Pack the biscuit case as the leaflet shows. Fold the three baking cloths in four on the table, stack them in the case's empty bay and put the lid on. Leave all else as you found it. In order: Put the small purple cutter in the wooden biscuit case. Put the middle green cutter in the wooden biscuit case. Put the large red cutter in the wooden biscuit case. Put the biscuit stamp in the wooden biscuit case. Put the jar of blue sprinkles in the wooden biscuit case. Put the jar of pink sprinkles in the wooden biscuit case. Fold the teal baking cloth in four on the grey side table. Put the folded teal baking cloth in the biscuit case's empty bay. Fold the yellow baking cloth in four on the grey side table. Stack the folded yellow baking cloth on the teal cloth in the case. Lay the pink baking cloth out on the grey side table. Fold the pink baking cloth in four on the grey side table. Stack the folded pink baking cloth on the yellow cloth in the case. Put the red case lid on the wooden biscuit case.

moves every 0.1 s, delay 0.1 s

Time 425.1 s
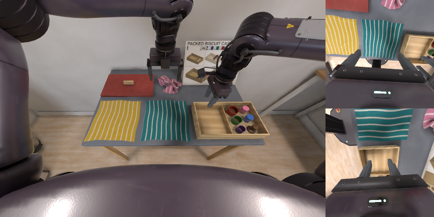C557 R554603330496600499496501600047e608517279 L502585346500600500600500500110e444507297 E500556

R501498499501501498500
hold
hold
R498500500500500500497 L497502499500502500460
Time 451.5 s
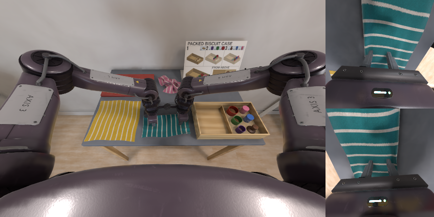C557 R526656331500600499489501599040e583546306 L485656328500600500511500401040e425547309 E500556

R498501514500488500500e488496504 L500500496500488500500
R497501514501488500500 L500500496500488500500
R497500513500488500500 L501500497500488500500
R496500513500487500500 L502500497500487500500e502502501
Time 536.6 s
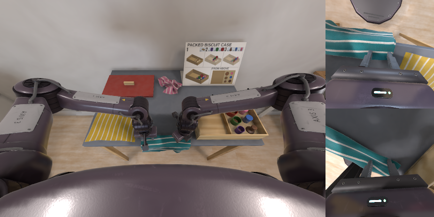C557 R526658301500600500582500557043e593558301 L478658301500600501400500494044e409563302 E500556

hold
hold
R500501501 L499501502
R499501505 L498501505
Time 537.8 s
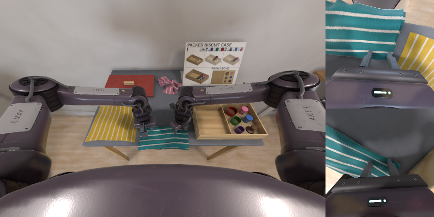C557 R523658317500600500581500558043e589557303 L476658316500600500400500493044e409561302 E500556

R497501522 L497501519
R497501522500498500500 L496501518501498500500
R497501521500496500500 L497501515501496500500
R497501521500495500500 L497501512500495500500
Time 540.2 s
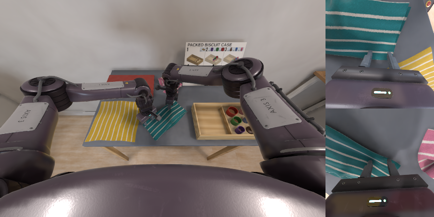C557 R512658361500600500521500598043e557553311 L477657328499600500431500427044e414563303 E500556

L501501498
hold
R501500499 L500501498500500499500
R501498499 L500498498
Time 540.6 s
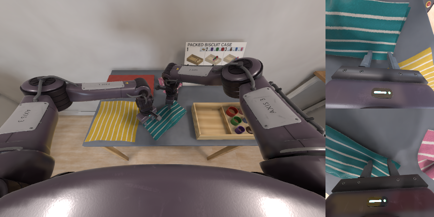C557 R512658361500600500520500598043e556553311 L477657328500600500431500427044e414563303 E500556

R500494499 L501494498
R501488498 L501488499e501490502
R502483496500501500500 L501484501500500500497e503482504
R506485489501505501500 L501486502500500500497e502484503
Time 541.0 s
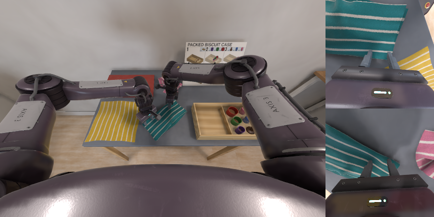C557 R512655360500600500520500598043e557552310 L478655328500600500431500427044e413561303 E500556

R511490483501510501500 L502491503499501499497
R515495478500513501500 L503494505498502498497
R515498475500515502500 L503496506498502498500
R515499474501515502500e531499494 L503498506499502499500
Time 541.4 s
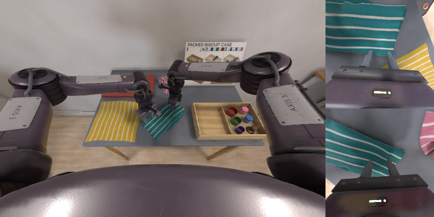C557 R517651353499600501536499593043e568549310 L478651330502600498430500429041e413556304 E500556

R516499474501515502500 L503499506499502499500
R513498475500515502500 L504499507499502498500
R509499475500515501500 L506499508499502498500
R502500475501513501500 L510499512499501499500e517496507
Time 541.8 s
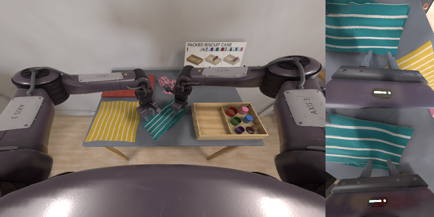C557 R523650342496600503556500583043e582549306 L480650334504600496428501431041e415556305 E500556

R495500476501510501500 L515500516e526491510
R489500478500508501500 L520499519
R485501479500506501500 L522500518
R483502480500506500500 L522501518
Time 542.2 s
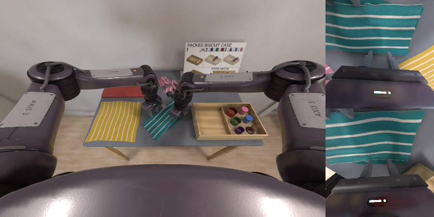C557 R520651332495600505568500573043e586551304 L487651341505600495427500431041e424554308 E500556

R484502482500506500500 L520502517
R489505488 L513506511
R495508494 L505509503
R499508498 L501507500
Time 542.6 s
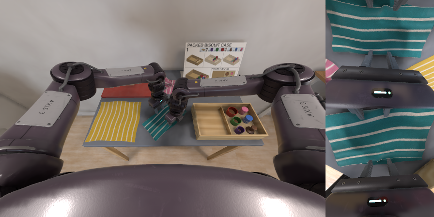C557 R514653326495600505573500569043e583554305 L494653347505600495427500431041e435556310 E500556

R500505499 L499504499
hold
hold
L500499499
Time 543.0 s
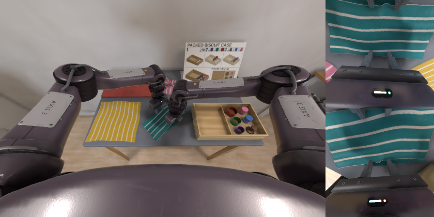C557 R514655326495600505573500569043e583555306 L494655347505600495427500431041e436557310 E500556

hold
hold
R500501499 L500501499
R500504499 L500504498
R500506498 L500506498
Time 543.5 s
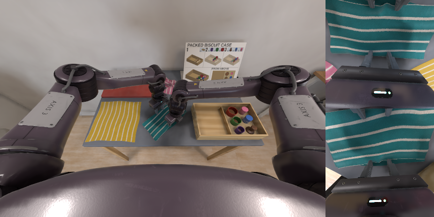C557 R514656326495600505573500569043e583555306 L495655348505600495427500431041e436557310 E500556

R500507498 L500507498
R500506499e498501501 L500506499
R500503499 L499503499
L499501499
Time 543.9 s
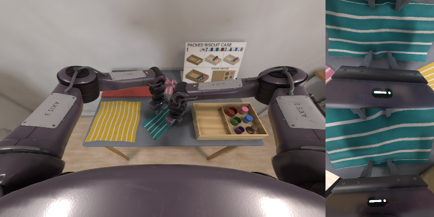C557 R514658326495600505573500569043e582556306 L495658348505600496427501431041e437559310 E500556

hold
hold
R501502499500500500495 L499501499500500500496
hold
R500502499500500500495
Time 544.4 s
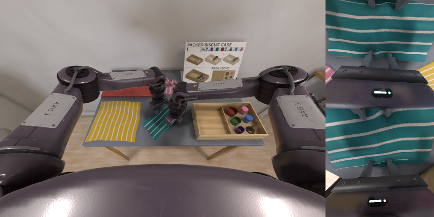C557 R514658326495600505573500569043e582556306 L495658348505600496427500431041e437559310 E500556

hold
hold
R501502498500500499497
hold
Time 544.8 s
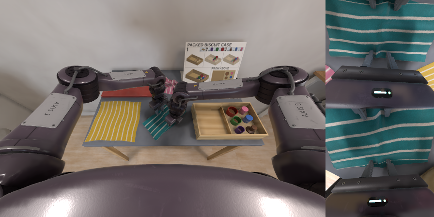C557 R514658326494600505573501569038e582556306 L495658348505600496427501431037e437559310 E500556

R501502499500500500496
R501502499500500500509
hold
R500502499500500499497 L499501499500500500495
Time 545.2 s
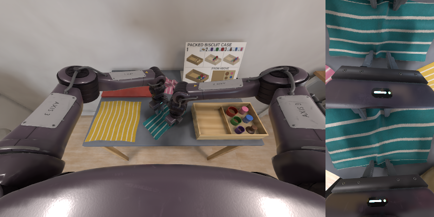C557 R515658326494600505573501569034e582556306 L495658348505600496427501431037e437559310 E500556

hold
R500502498
hold
hold
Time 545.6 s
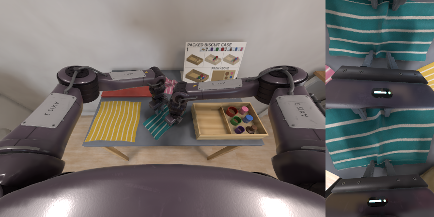C557 R514658326495600505573500569031e582556306 L495658348505600496427501431037e437559310 E500556

hold
R501502499500500500496 L499501499500500500495
hold
hold
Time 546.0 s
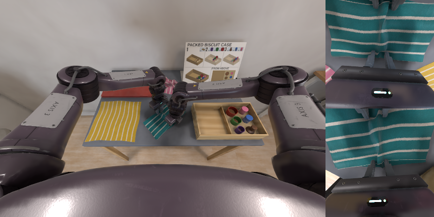C557 R514658326495600505573500569027e582556306 L495658348505600496427500431028e437559310 E500556

R501502498500500499495 L500501499500500500495
hold
L499501499500500500497
hold
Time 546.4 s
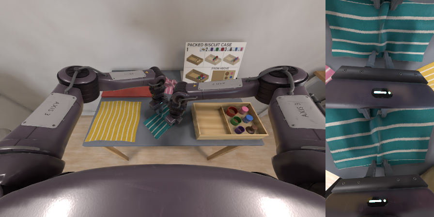C557 R514658326495600505573500569022e582556306 L495658348505600495427500431023e437559310 E500556

R501502499500500500495 L499501499500500500497
hold
hold
R501502498500500499495 L499501499500500500495
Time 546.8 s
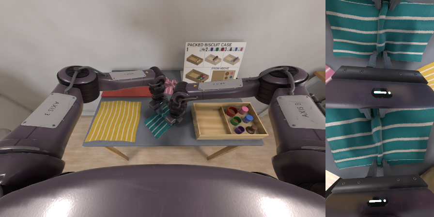C557 R514658326495600505573500569017e582556306 L495658348505600495427500431017e437559310 E500556

hold
hold
R501502498500500500496 L499501499500500500496
hold
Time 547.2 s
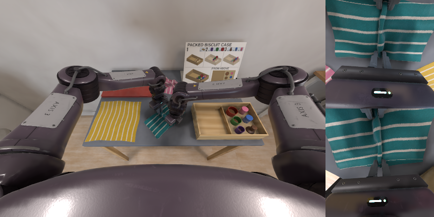C557 R514658326495600505573500569012e582556306 L495658348505600495427500431013e437559310 E500556

R501502498500500499497 L499501499500500500497
hold
L499501499
hold
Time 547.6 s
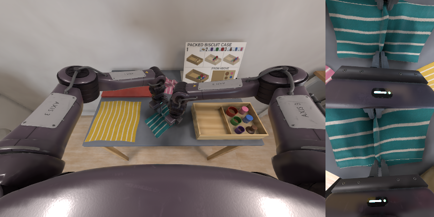C557 R514658326495600506573500569008e582556306 L495658348505600495427500431004e437559310 E500556

L499501499500500500497
hold
hold
R501500498 L499499499500500500504e501504501
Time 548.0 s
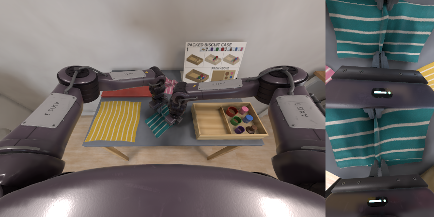C557 R514658326495600506573500569008e582556306 L495658348505600495427500431003e437559310 E500556

R501496498 L499496499
R500490498500500500497 L499490499
R499485499 L499484499
R500483499 L500482498
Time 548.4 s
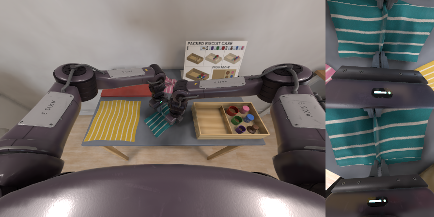C557 R515654326495600506573500569008e583554305 L495654347505600495427500431003e436557310 E500556

R500482498 L500481499e501487501
R500482499 L499482499e502483502
R500481499 L499481499e500485501
R500478499 L499478498e499486500
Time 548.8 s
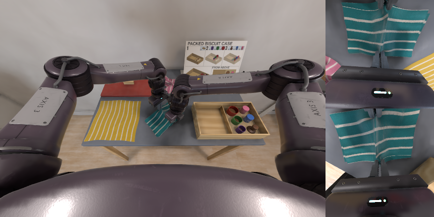C557 R515646326495600506573500569006e584550305 L495646347505600495427500431003e435551310 E500556

R501475499499499500500 L499475499500499500500e501485499
R500474499e502484499 L499474499500498500500e501478498
R500474499500499500500e499479499 L499474497e502478498
R500473499500498500500e498474498 L498473497500499500500e500477497
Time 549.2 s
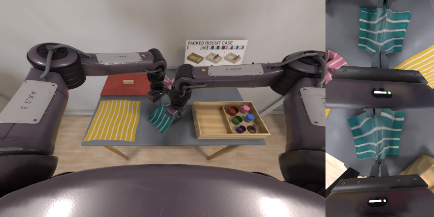C557 R515635326495600505572500569006e586544304 L494635347505600495428500430003e433542310 E500556

R501476497500497499500e498475496 L497476494500498500500e497481497
R501480496500494499500e499477496 L497479491500494500500e494484496
R500484494500490500500e500483496 L496483488500490500500e493487496
R501488494500488500500 L495488485500488500500e489491496
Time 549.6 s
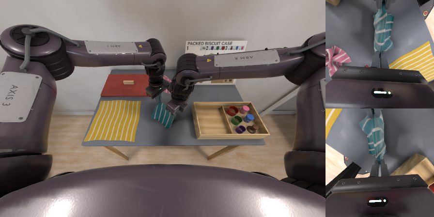C557 R515625325495600505568499573006e586533302 L494625345505600495432500427003e431533308 E500556

R501490494500487500500 L494490483500487500500e487495496
R501490493500487500500 L494490482500487500500e487493495
R501491492500487500500 L494491481500487500500e489490494
R500493492500487500500 L494492480500487500500e489494495
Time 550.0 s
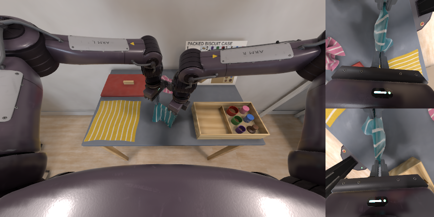C557 R516621323494600504553500585006e587529301 L491620338506600497447501415003e425529306 E500556

R500494492500487500500 L494494480500487500500e488499496
R500496492500487500500 L495496480499487500500e487500496
R500497492500487500500 L495497480499487500500
R499498492500487500500 L496498480500487500500
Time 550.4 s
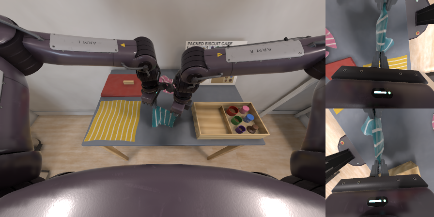C557 R516618320493600503535500594006e589527300 L489618330507600498465500406003e419527303 E500556

R499499492500487500500 L496500479500487500500e491498496
R499500492500487500500 L496501478500487500500e494493495
R499500492500488500500 L496500479500487500500e494496496
R499500492500489500500 L497500481500488500500e494502498
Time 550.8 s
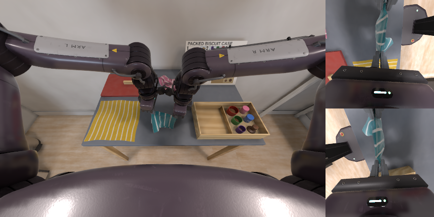C557 R516618317493600501515500599006e589526299 L487618321507600499484501401003e415526301 E500556

R499500494500490500500 L497500483499490500500e494502498
R499500496500493499500 L498500488499493500500
R500500497500496499500 L498500493500495500500
R500500498500498500500 L499500496
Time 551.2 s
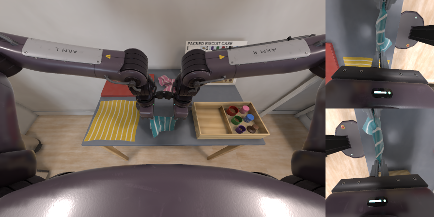C557 R515618315493600500501500600006e589526299 L486618315507600500499500400003e412526300 E500556

hold
hold
hold
hold
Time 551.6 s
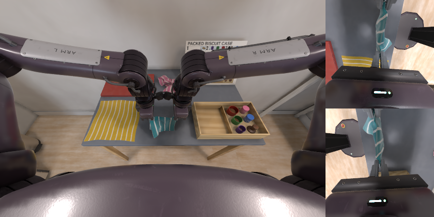C557 R515618314493600500499500600006e589526299 L486618314507600500501500400003e412526300 E500556

hold
hold
hold
hold
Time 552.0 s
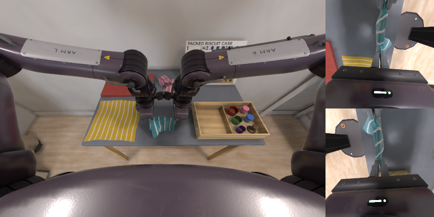C557 R515618314493600500499500600006e589526299 L486618314507600500501500400003e412526300 E500556

hold
hold
R500501500 L500501500
R500504502 L500504502
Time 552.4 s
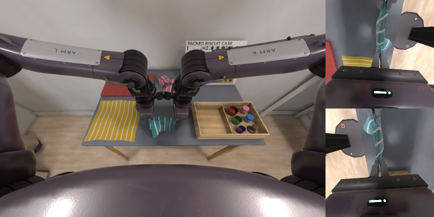C557 R515618314493600500499500600006e589526299 L486618314507600500501500400003e412526300 E500556

R500509504 L499509505
R500512507 L499512507
R500512511 L500512510
R500512513 L500512512
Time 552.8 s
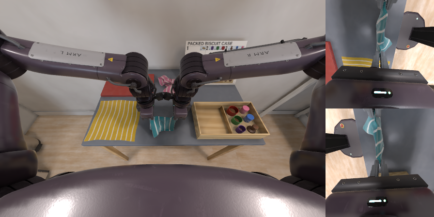C557 R515622317493600500499500600006e588528300 L486622316507600500501500400003e413528301 E500556

R500512513 L500512514
R500511514e492505505 L500511515
R500511515e491504505 L499510515
R500510516 L499511515
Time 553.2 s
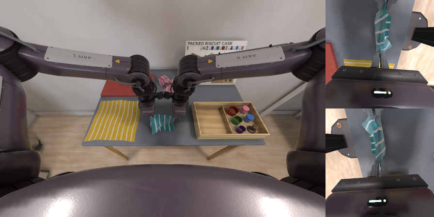C557 R515627322493600500499500600006e585530302 L486627322507600500501500400003e415531303 E500556

R500511515 L500511515
R500512514 L500511515
R500513513 L499513514
R501512513 L499513513
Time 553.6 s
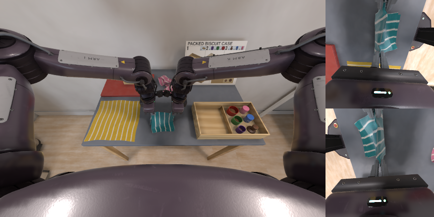C557 R515633330493600500499500600006e583533304 L486632330507600500501500400003e417534304 E500556

R500513513 L500513513
R500513513 L500513513
R500514513 L500513513
R500514513 L500514512e510505504
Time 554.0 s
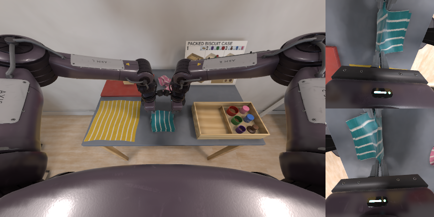C557 R515638336493600500499500600006e580537306 L486638335507600500501500400003e420538306 E500556

R500513513 L500514513
R500513513 L499513513
R500513512 L499513513
R500513512 L499513513
